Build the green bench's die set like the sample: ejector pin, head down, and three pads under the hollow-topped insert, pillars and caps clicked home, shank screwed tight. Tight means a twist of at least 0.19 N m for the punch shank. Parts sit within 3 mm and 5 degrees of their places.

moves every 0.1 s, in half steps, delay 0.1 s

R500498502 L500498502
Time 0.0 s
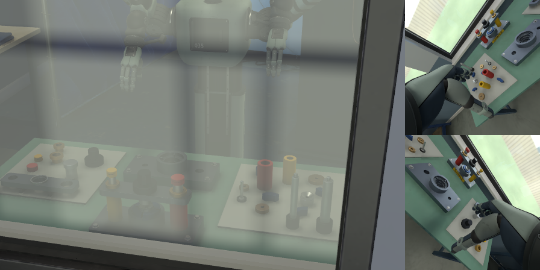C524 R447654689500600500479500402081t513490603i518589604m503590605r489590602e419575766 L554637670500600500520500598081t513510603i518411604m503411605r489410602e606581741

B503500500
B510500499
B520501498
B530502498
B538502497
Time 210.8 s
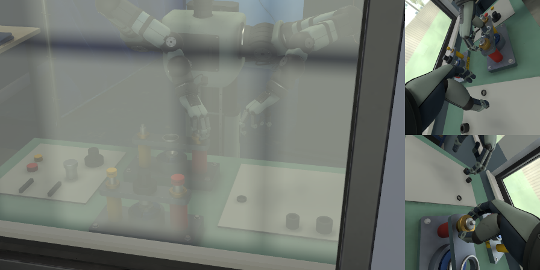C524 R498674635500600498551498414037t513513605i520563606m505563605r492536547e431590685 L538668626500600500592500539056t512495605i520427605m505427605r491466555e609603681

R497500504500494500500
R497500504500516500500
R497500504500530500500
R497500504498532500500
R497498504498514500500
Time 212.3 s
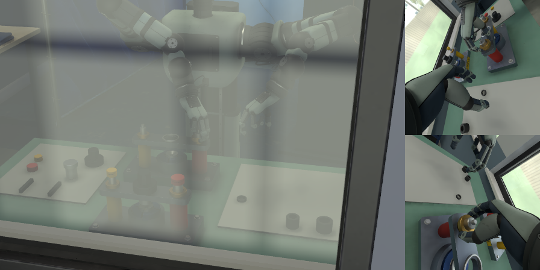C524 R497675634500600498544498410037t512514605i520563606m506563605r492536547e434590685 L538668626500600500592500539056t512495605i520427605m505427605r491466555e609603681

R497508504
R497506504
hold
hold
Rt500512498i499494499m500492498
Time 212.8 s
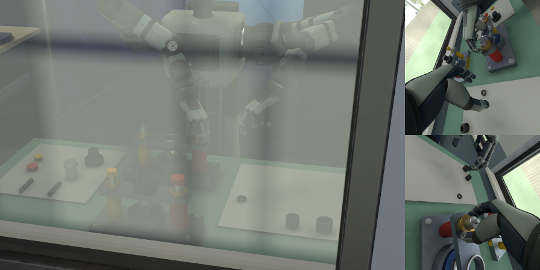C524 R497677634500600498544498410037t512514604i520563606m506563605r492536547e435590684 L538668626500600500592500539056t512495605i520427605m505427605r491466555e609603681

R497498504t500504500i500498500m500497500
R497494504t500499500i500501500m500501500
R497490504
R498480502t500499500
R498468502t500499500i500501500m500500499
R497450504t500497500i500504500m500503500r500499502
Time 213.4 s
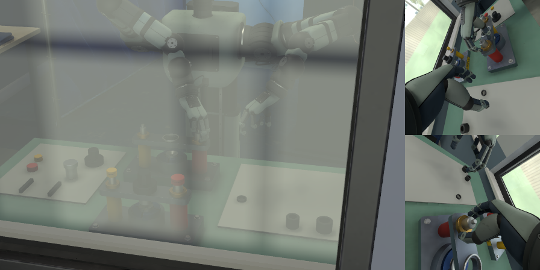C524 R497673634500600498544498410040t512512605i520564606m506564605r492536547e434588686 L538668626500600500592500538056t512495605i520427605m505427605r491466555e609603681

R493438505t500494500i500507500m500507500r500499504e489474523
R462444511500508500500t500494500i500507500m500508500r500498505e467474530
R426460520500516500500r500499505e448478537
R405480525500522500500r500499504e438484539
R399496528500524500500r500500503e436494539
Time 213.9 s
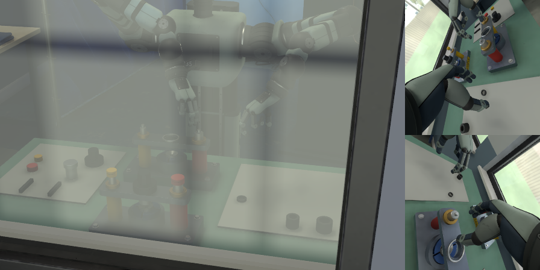C524 R484661638500600498535498406054t512506605i520572606m506573605r492534554e423581695 L538668626500600500592500538056t512495605i520427605m505427605r491466555e609603681

R399506528500526500500e440500538
R399510528500526502500e442504538
R399514528502528502500
R399516528502530500500
R401518528500532500500
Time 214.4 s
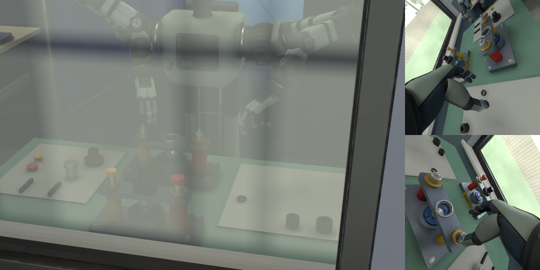C524 R460664644499600499512499401055t512505605i520573606m506573605r492534555e410582703 L538668626500600500592500539056t512495605i520427605m505427605r491466555e609603681

R401518526500532500500
R399520526500534500500
R401522528500534500500e452526536
R401524528502534500500m499500500e454530536
R401526526502532500500e458530536
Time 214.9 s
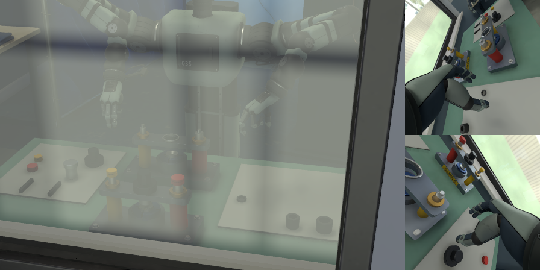C524 R430670651500600499478499402055t512505605i520573606m506573605r492534555e394588717 L538668626500600500592500539056t512495605i520427605m505427605r491466555e609603681

R401526526500532502500e460532539
R403526526500532502500e462536539
R403526526500532500500
R405528527500530500500
R405530527500528500500
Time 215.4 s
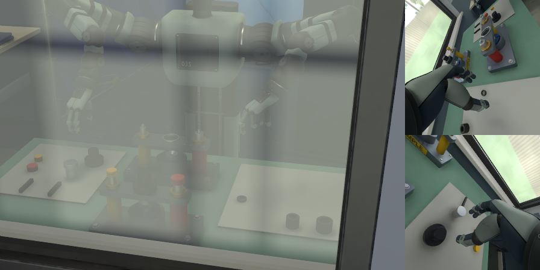C524 R404678658500600500451500413055t512505605i520573606m505573605r492534555e383598729 L538668626500600500592500538056t512495605i520427605m505427605r491466555e609603681

R405532527500526500500
R405536527500526500500
R407538525500524502500
R416540524500518502500
R426540522500512500500
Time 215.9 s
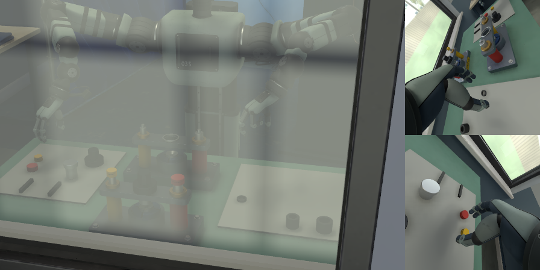C524 R381687663500600500434500425055t512505605i520573606m505573605r492534555e378608738 L538668627500600500592500539056t512495605i520427605m505427605r491466555e609603681

R443536518500508500500
R460532512
R479528507
R492520503
R498512502
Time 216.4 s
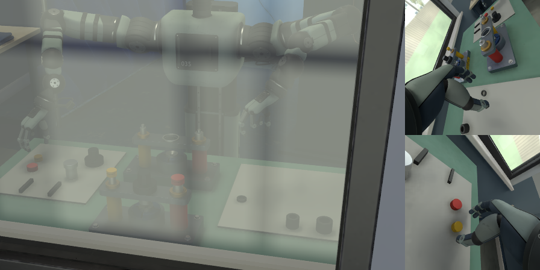C524 R369696667500600500431500428055t512505605i520573606m505573605r492534555e375618745 L538668627500600500592500539056t512495605i520427605m505427605r491466555e609603681

R500506502
hold
hold
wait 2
R504498503
R506498503
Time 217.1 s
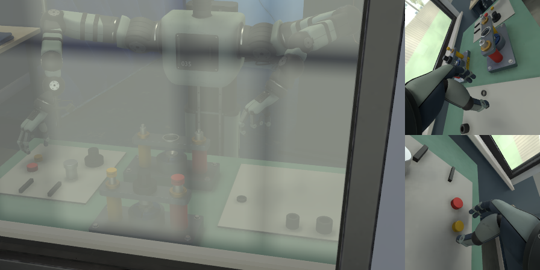C524 R369698667500600500431500428055t512505605i520573606m505573605r492534555e375618745 L538668626500600500592500539056t512495605i520427605m505427605r491466555e609603681

R504498501
hold
hold
hold
R502510502t501503500i500498500m500497500
R502522502t501504500i500496500m500495500
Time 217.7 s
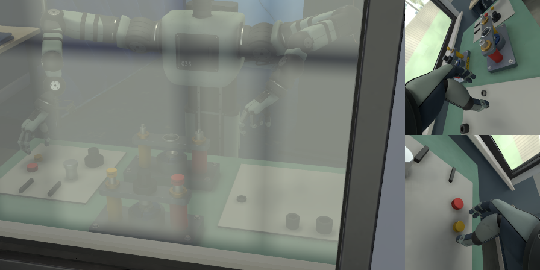C524 R369698666500600500431500428055t512505605i520573606m505573605r492534555e375618744 L538668626500600500592500539056t512495605i520427605m505427605r491466555e609603681

R500526502t500504500m500495500
R500524502498498502500t500504500i500496500m500495500
R500520502t500504500i500496500m500495500
R502514502t500504500i500495500m500495500
R502508502t500504500i500495500m500495500
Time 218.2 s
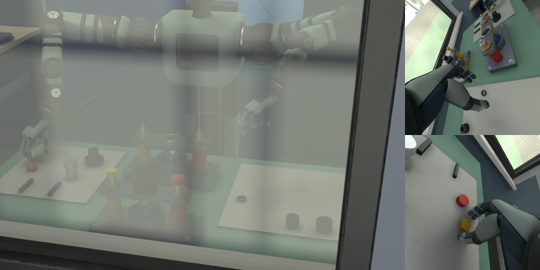C524 R369705666500600499431499427042t513511605i520566606m505565605r492534555e375619742 L538668626500600500592500539056t512495605i520427605m505427605r491466555e609603681

R502506502t500504500i500494500m500495500
Rt500504500i500494500m500495500
R500500502t500504500i500494500m500495500
Rt500505500i500493500m500495500
Rt500505500i500493500m500495500
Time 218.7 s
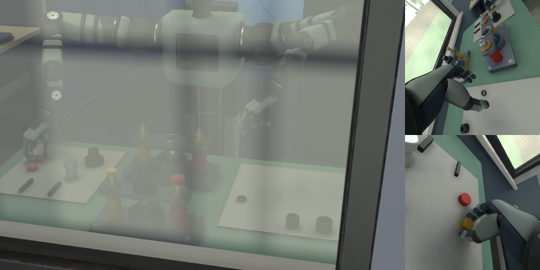C524 R369706666499600499431499427028t513517605i520557606m505557605r492534555e375619742 L538668626500600500592500539056t512495605i520427605m505427605r491466555e609603681

Rt500505500i500493500m500495500
Rt500501500m500495500
Rt500504499i499497499m500499499
Rt501510498i499495498m500498498r500500499
Rt501516496i499494498m500496498r500500497
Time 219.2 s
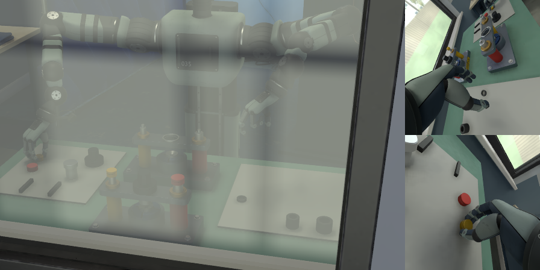C524 R369706666499600499431499427021t513518605i520552606m505553606r492534555e375619742 L538668626500600500592500539056t512495605i520427605m505427605r491466555e609603681

Rt502517496i499492498m500494498
Ri498491497m500493498r500500498
Rr500500498
R502496502r500500498
R502484502m500493497r500500498e499500504
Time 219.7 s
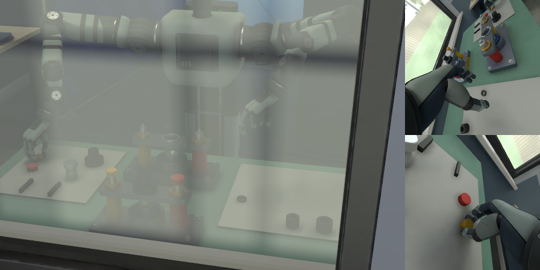C524 R369706666500600499431499427019t513521605i520552606m505553605r492534551e375619742 L538668626500600500592500539056t512495605i520427605m505427605r491466555e609603681

R506472501500498500500e499500506
R523460495500492500500r500500498e501492506
R544452490500484500500
R565446485500474500500
R577444483502468500500r500501499
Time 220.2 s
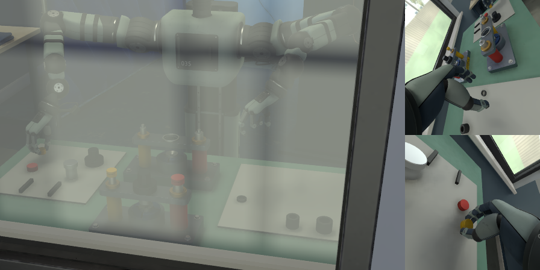C524 R376697665500600499438499422019t513521605i520552606m505553605r492534549e375617744 L538668627500600500592500539056t512495605i520427605m505427605r491466555e609603681

R580448481502466500500
R577454483500464500500
R575458485500464500500r500501499
R573460484500464500500
R571460484500464498500
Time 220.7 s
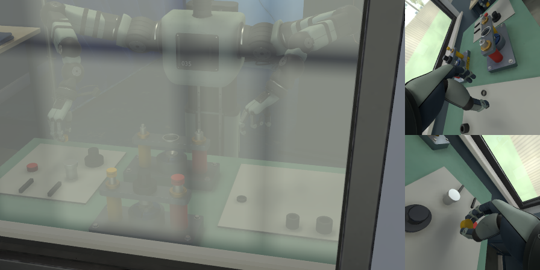C524 R395685660499600500463499407019t513521605i520552606m505553605r492535548e377610740 L538668626500600500592500539056t512495605i520427605m505427605r491466555e609603681

R571462484500464498500
R571464484500464500500
R571466484500464500500e512478473
R571466484500464498500e514476472
R573464484500464498500e518470470
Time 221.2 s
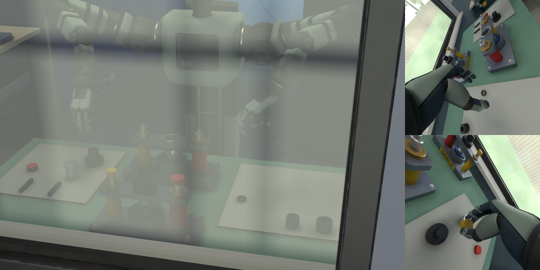C524 R416675655500600500499500400019t513521605i520552606m505553605r492536547e381600733 L538668626500600500592500539056t512495605i520427605m505427605r491466555e609603681

R577462483500464500500
R581464481500464500500
R586464480500466498500
R590466481500468498500
R588470480500472500500
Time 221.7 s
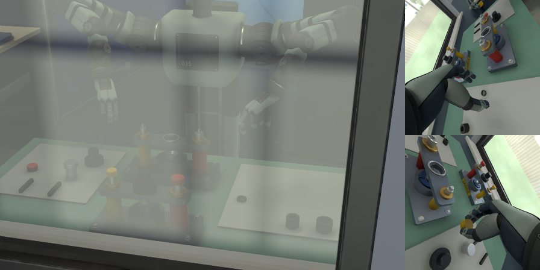C524 R438665649500600500532500405019t513521605i520552606m505553605r492536547e390590722 L538668626500600500592500539056t512495605i520427605m505427605r491466555e609603681

R581474481500478500500
R567486485500488498500
R550498491t500516495
R527510496e512506473
R508516501
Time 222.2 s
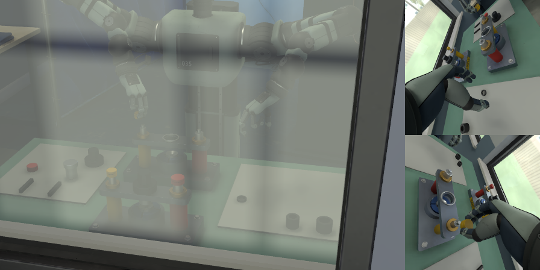C524 R455661645500600501544501410019t513521605i520552606m505553605r492536547e399585713 L538668626500600500592500539056t512495605i520427605m505427605r491466555e609603681

R498512502
R496506501
R498502502498500500500
hold
hold
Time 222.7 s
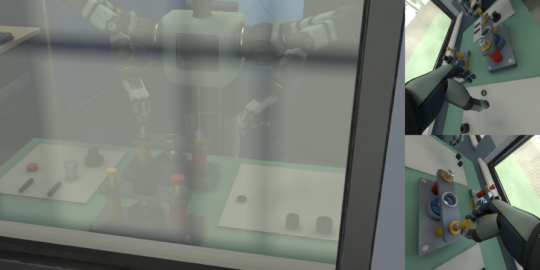C524 R456664645500600500544500410019t512521604i520551606m505553605r492536547e399587711 L538668626500600500592500538056t512495605i520427605m505427605r491466555e609603681

hold
hold
Rt502515496i499492497
R497500504
hold
hold
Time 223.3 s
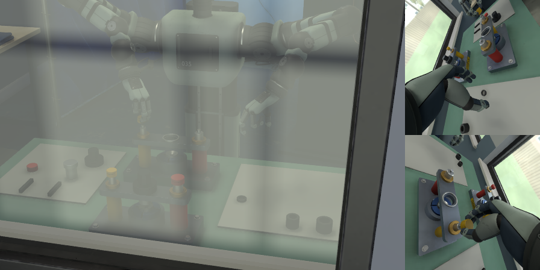C524 R456664645500600500544500410019t512521604i520551605m505553605r492536547e399587711 L538668626500600500592500539056t512495605i520427605m505427605r491466555e609603681

hold
R500500502498500500500
R502500502496500499500
R504504503496500499500
R502508502
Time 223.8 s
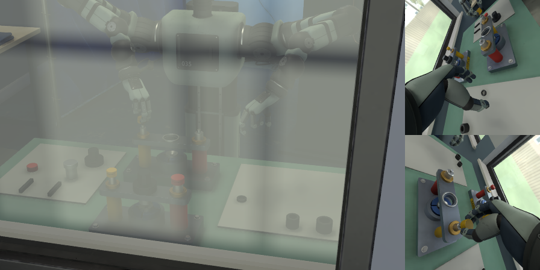C524 R456664645500600498544498410019t512521604i520551605m505553605r492536547e398587711 L538668626500600500592500539056t512495605i520427605m505427605r491466555e609603681

R500510502
R500510502
R500510502
hold
R499502504
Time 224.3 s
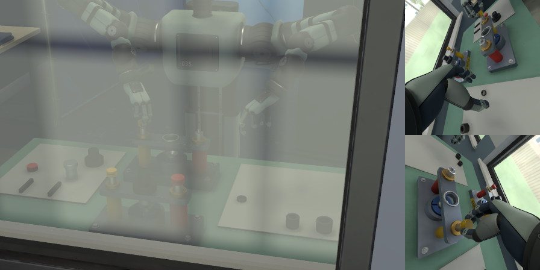C524 R457667645500600498544498410019t512521604i520551605m505553605r492536547e398588709 L538668626500600500592500539056t512495605i520427605m505427605r491466555e609603681

R499500504498500500500
Rt503516496
R498500502
hold
R500502502t502522493i498489496m500490495
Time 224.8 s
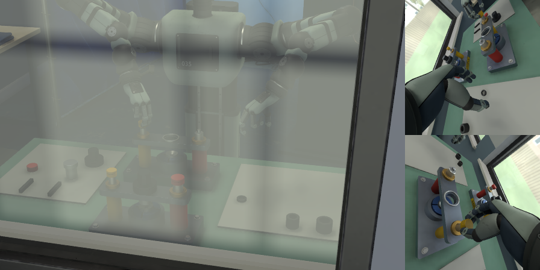C524 R457668645500600497544497410018t514521604i521552605m505553605r492536547e398589709 L538668626500600500592500539056t512495605i520427605m505427605r491466555e609603681

R499504504t502525491i497487495m499488494
R499508504t502526491
R500510502i497487495m500488495
R498512502
R497514504
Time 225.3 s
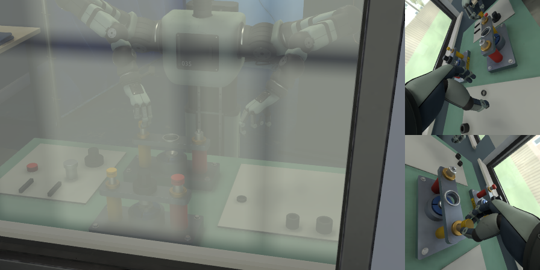C524 R457669645500600496544497410018t514522604i520551605m505552604r492536547e398589709 L538668627500600500592500539056t512495605i520427605m505427605r491466555e609603681

R497516504
R497516504
hold
hold
R497512504
R497506504
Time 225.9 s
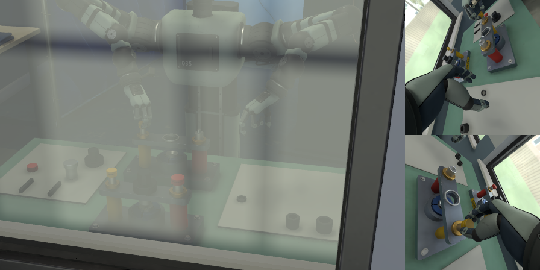C524 R457669644501600496544496410018t514521604i520551605m505552604r492536547e398589708 L538668627500600500592500539056t512495605i520427605m505427605r491466555e609603681

R497500504
R497496504
R499494504t500526491i498487496
R499494504
R499494504
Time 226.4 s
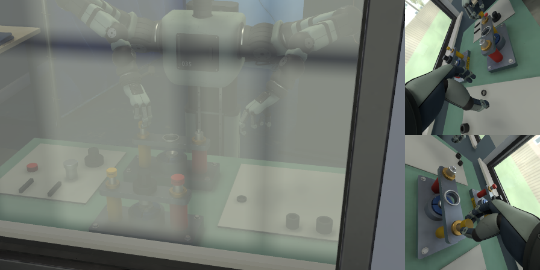C524 R457668644500600497544497410018t514522605i520551606m505553605r492536547e398589709 L538668626500600500592500539056t512495605i520427605m505427605r491466555e609603681

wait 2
R499494504t500513497i499493498m499494498
Rt501500500i500499500m500499500
R500492502t500499500i500501500m500501500
hold
R499492504t500500499i499501499m500501499
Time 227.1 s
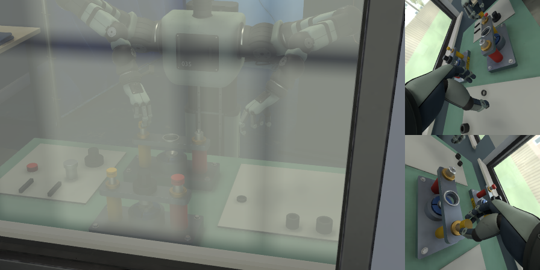C524 R457668644500600497544497410022t514520605i521553606m505555606r492536547e398588709 L538668626500600500592500539056t512495605i520427605m505427605r491466555e609603681

R497490504t500500499
R498482502t500496499i499505499m500504499
R493474503t499493500i500511500m500508500r500499504
R471478506500504500500t499491500i500512500m500510500r500498505
R440488508500510500500t499491500i500511500m500510500r500498505
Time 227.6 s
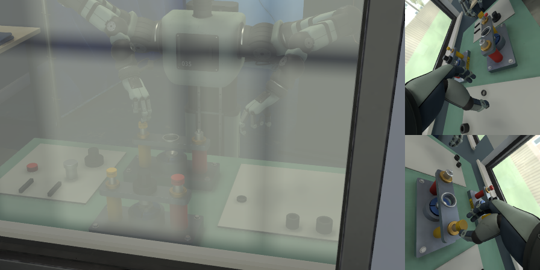C524 R456663645500600497544497410033t514515604i520561606m505561605r492535549e398587711 L538668626500600500592500538056t512495605i520427605m505427605r491466555e609603681

R414506508502516500500t499490500i500510500m500510500r500499504
R400518510502522500500m500508500r500500503
R396528509502524500500t500497500e456540542
R394532509500526500500r500500501
R396534509500528502500r500500501
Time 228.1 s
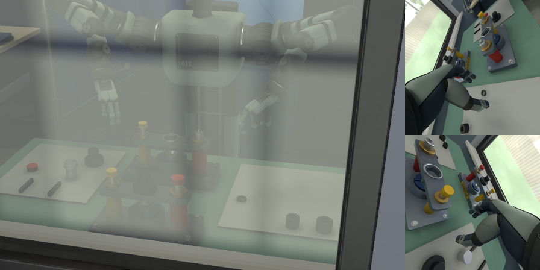C524 R431667646500600498527498404056t513505604i520573606m505573605r492534555e388593723 L538668626500600500592500538056t512495605i520427605m505427605r491466555e609603681

R398534509502528502500
R400536510502528500500
R400538510502530500500
R400540510500530500500
R400542508500528500500
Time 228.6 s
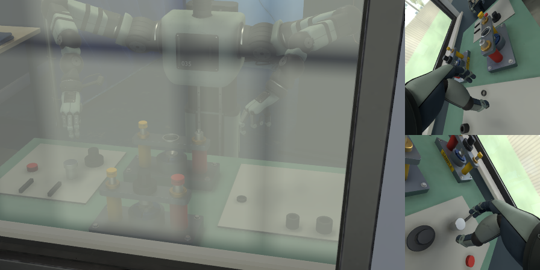C524 R401678648500600499498499400056t513505604i520573606m505573605r492534555e379605735 L538668626500600500592500539056t512495605i520427605m505427605r491466555e609603681

R402544508500526500500e486540516
R404544508502522500500
R410544509502520500500
R420544509500516502500
R438540507500510502500
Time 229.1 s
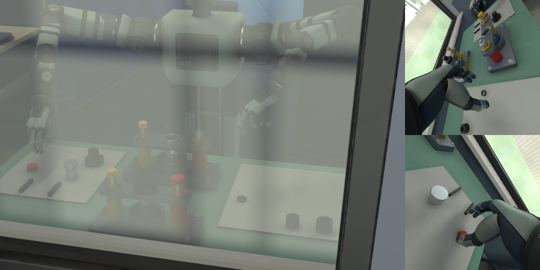C524 R375691650500600500478500402056t513505604i520573606m505573605r492534555e376614738 L538668626500600500592500539056t512495605i520427605m505427605r491466555e609603681

R455534506
R473526504498502500500
R488520502
R496512501
R502506502
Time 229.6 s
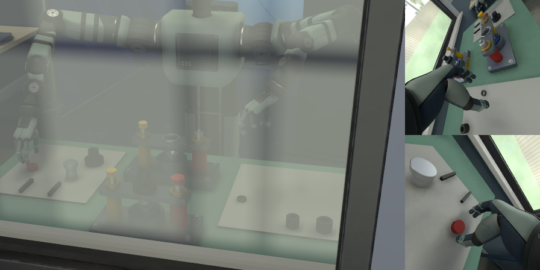C524 R368698650500600500476500403056t513505604i520573606m505573605r492534555e376616737 L538668627500600500592500539056t512495605i520427605m505427605r491466555e609603681

hold
hold
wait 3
R502496500
hold
hold
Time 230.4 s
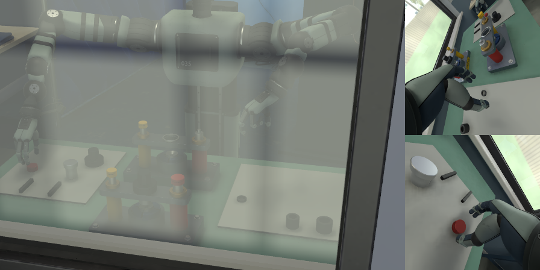C524 R369698650500600500476500403056t513505604i520573606m505573605r492534555e376616737 L538668626500600500592500539056t512495605i520427605m505427605r491466555e609603681

hold
R502510502t500505500i500498499m500497500
R502520502t500507500i500496499m500495500
R502524502500500502500i500495500m500495500
R502522502t500505500i500494500m500495500
R502520502t500504500i500495500m500495500
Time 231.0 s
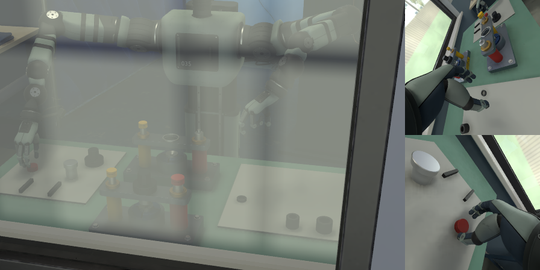C524 R369701650500600500476500403046t513511604i520569605m505569605r492534555e376617735 L538668626500600500592500539056t512495605i520427605m505427605r491466555e609603681

R502514502t500504500i500495500m500495500
R502510502t500504500i500495500m500495500
Rt500504500m500495500
R500500502i500496500m500495500
Rt500503500i500496500m500495500
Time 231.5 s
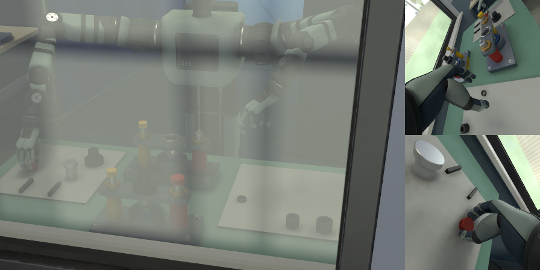C524 R369705650499600500476500403032t513517604i520561605m505561605r492534555e376618734 L538668626500600500592500538056t512495605i520427605m505427605r491466555e609603681

Rt500503500i500496500m500495500
R502500502t500499500i500496500m500501500
Ri500498500
Rt500506499m500497499
Rt501512498i499498499m500493498r500500498
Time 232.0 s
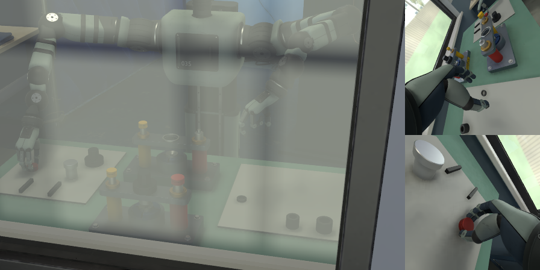C524 R369705650499600500476499403030t513516604i520557605m505560605r492534555e376618734 L538668626500600500592500539056t512495605i520427605m505427605r491466555e609603681

Rt501509499m500495499
R502496502t501510498i499497499m500495498r500500497
R502484502
R506470501500498500500t500509498r500500498
R523454497500496500500r500500498
